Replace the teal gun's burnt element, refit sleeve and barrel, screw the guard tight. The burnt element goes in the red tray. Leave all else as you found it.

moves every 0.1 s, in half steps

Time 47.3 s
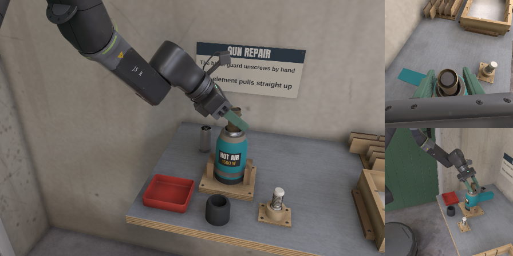C530 R534591417573567511515500401051e454492352

hold
hold
R498496500
R498496500500500500475
R498498500
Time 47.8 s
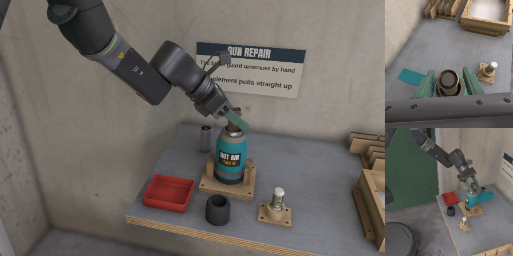C530 R534591417573567511515500401051e454493352

hold
hold
hold
hold
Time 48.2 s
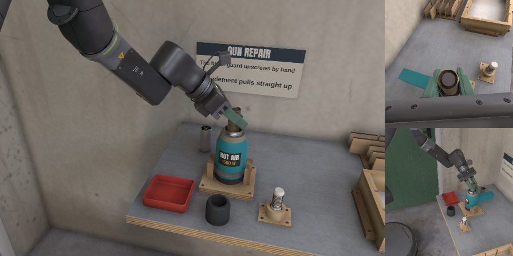C530 R534591417573567511515500401029e454493352

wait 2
R498480498500502500496
R498464498
R498456498
R498456498
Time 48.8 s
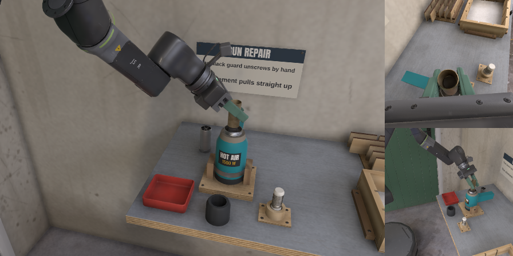C530 R534585417573567511515500401029e453490350

R498456498
R498456498
R498454498
R494456498
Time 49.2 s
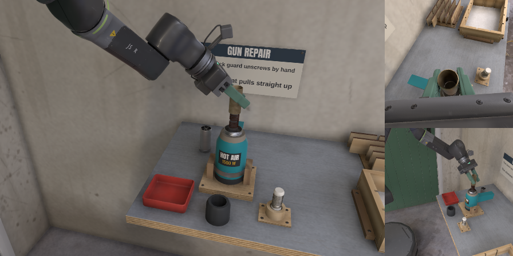C530 R534576417573567511515500401029e450486347

R476470507500498498500
R457488520
R435518533500496500500
R423546537500494500500
